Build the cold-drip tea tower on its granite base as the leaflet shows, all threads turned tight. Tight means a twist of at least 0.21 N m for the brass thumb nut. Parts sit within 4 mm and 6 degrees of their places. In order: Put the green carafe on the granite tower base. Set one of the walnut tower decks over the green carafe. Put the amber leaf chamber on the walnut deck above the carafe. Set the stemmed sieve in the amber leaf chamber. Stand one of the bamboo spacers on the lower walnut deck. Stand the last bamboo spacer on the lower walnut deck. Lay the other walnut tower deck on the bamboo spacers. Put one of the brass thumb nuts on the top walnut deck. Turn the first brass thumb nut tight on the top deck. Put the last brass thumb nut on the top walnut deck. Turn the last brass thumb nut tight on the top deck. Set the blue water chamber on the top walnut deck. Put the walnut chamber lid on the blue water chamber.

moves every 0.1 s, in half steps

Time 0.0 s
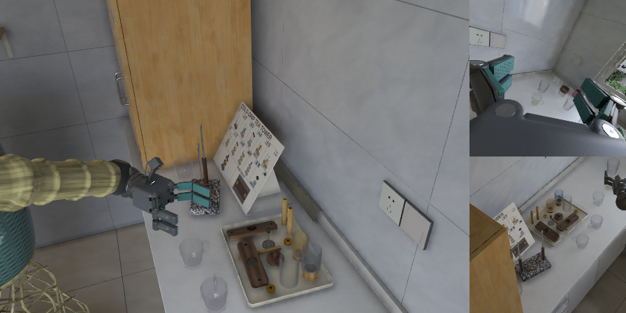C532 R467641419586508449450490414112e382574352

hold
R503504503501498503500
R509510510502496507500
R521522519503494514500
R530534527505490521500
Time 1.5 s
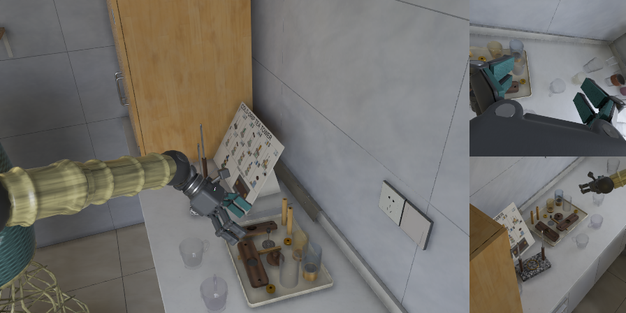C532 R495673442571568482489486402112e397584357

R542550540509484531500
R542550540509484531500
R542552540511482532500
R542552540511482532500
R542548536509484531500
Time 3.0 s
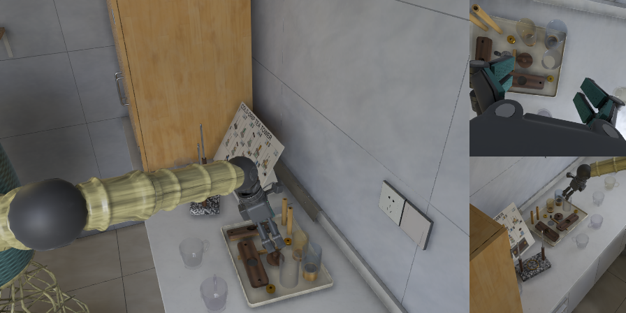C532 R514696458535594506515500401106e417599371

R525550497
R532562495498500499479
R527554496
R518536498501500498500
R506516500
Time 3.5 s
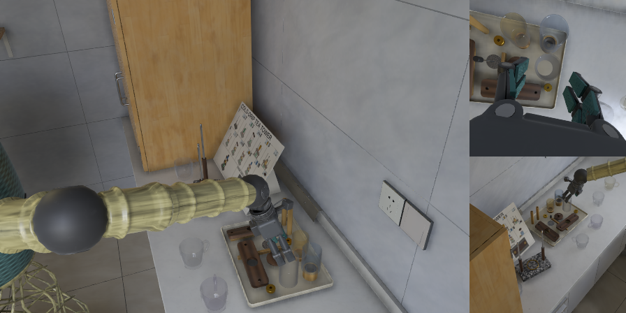C532 R520709456535594505515500401075e423606375

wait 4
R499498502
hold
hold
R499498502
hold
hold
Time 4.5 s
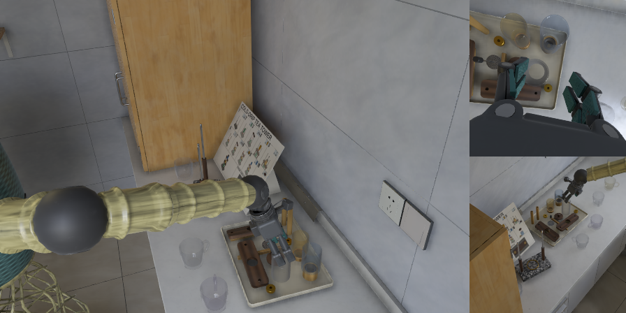C532 R520709457535593505515500401075e423606375

R487498510
R477500521
R475498527
R477498526499500502500
R485498516
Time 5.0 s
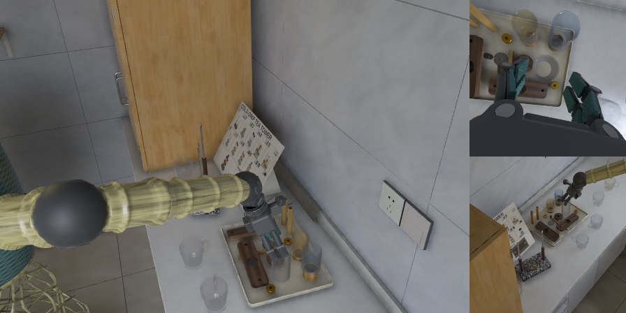C532 R516709461535594505515500401075e423604377

hold
hold
R504512501
R509526504
R516544504
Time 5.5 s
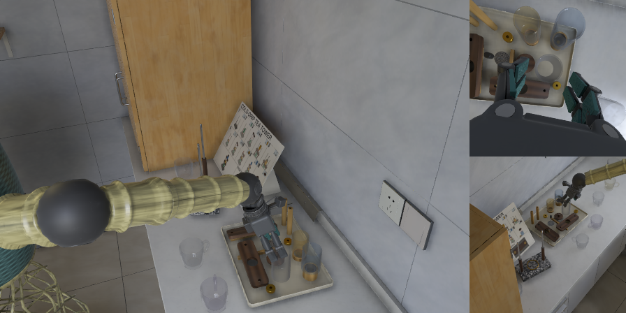C532 R516712462535594505515500401075e424605379

R520556503
R521556502
R516548502
R512534502501500498500
R507522503
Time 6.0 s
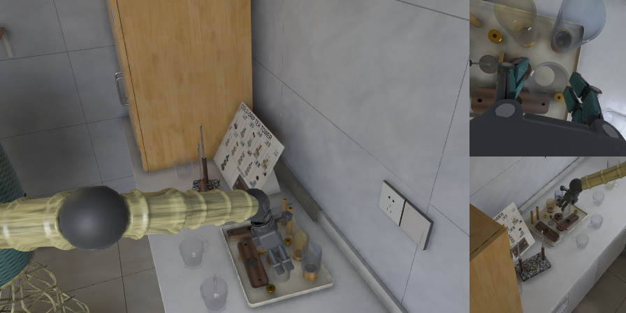C532 R521725463534594505515500401075e429613383

R503512503
hold
hold
R500496500500500500476
R500498500
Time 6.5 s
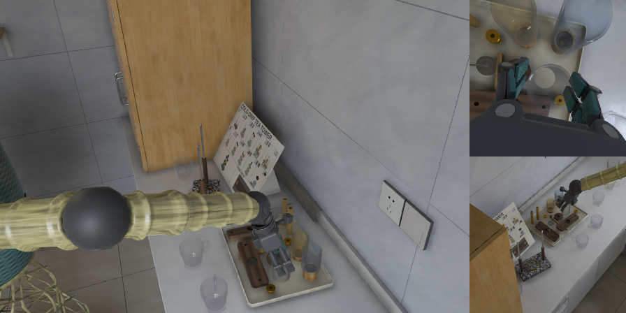C532 R522727463535594505515500401071e430613384

hold
hold
hold
R499500502500500500493
R499500502500500500504
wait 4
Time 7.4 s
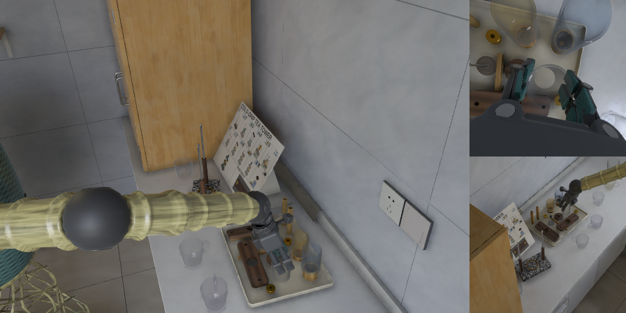C532 R522727463535594505515500401056e430613384

R499486502
R497468503
R488446508
R473434520
R451444539
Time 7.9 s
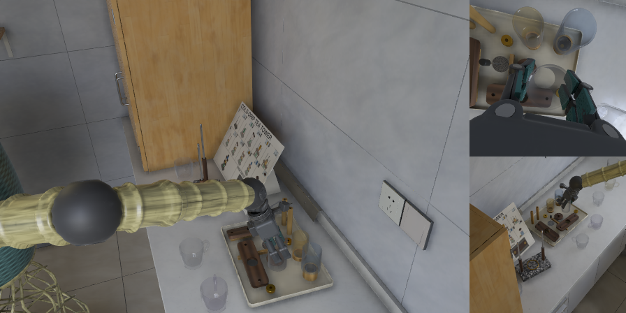C532 R518715466535594506515500401056e427608382

R432464555498498499500
R422478562
R420480563
R418484563
R419484565
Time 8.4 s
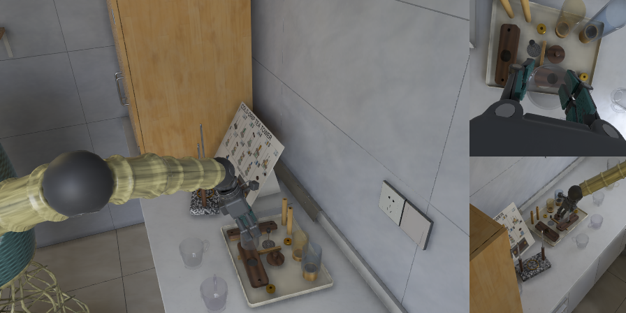C532 R496710483535593505516500401056e424597388

R419486565500498500500
R420484563
R420484563501498503500
R420484563501498503500
R419484565
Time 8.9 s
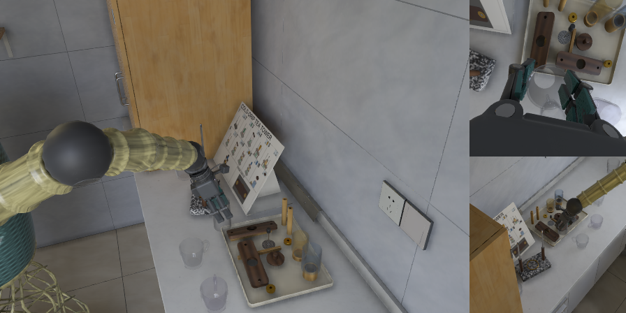C532 R477706499535593506517500401056e422589399

R420486563500498500500
R420484563
R420484563
R422484564
R421484566500498500500
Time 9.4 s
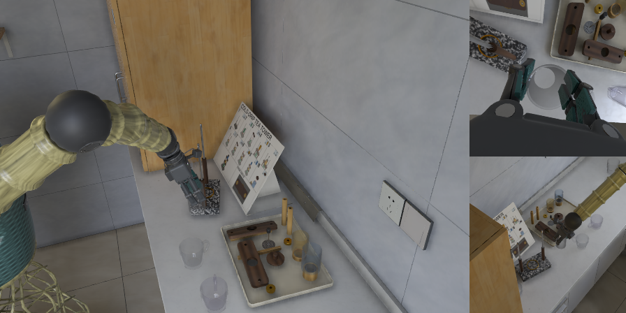C532 R455702516535593506518500402056e420581414

R424484569
R429484573499498502500
R437482579
R449482583500498500500
R474482591
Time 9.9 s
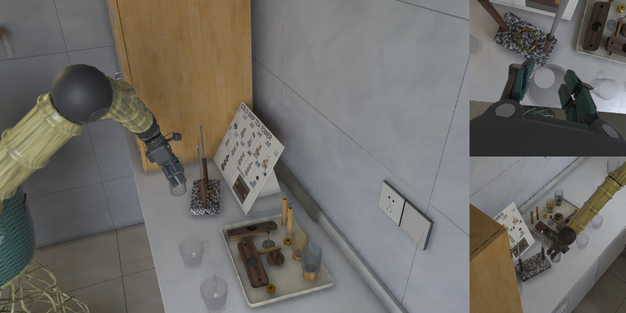C532 R437698537535594506520499402056e416575435

R500482594502498501500
R532494590502498501500
R556510577
R568536558
R568556541
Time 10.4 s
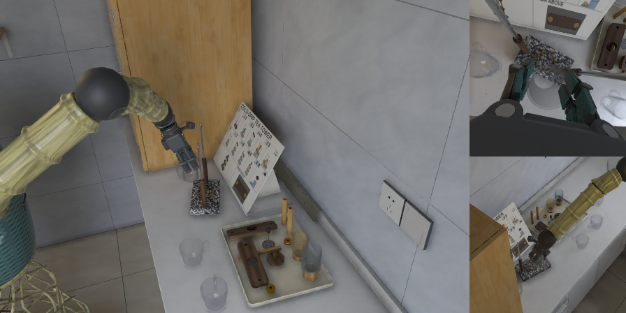C532 R447701560534594507521499402056e419583452

R562566522501498498500
R552564509
R535550503
R522532498
R510514497
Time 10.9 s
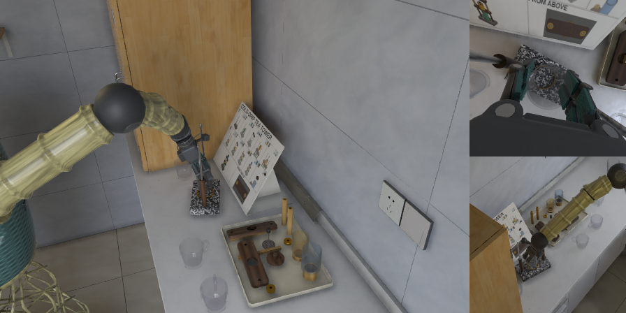C532 R458715563535593507521499402056e425595458

R503504499
hold
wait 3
R501498498
hold
hold
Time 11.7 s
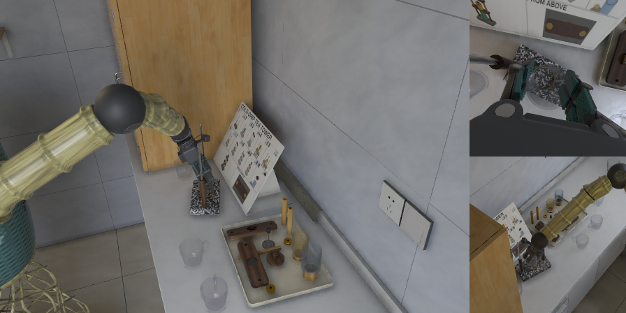C532 R458715563535593507521499402056e425595458

hold
R498502499
R497506501
R497508501502500501500
R497508501
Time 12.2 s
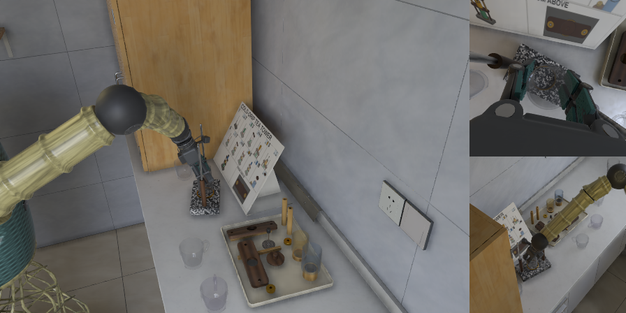C532 R458716563535594508521500402056e426596458

R496510500
R496510500
R498510499
R500510500
R500510500
